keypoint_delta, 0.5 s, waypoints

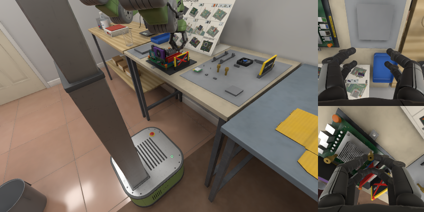R 74 320 850, -1 100 0, 97 1 -24, 10, tips 18 -13 147, 18 13 146, -18 6 143, -18 -6 144. L -82 250 1112, 0 100 0, -56 0 83, 72, tips 18 44 147, 18 -44 147, -18 -44 147, -18 44 147. Base. Camera 1193, -9 66 74, 99 13 0

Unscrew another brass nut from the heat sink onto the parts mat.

R489500509508500521494499474t500495500i500505500m500504500r500496500 L500500500t500500500i500500500m500500500r500500500 B500500500
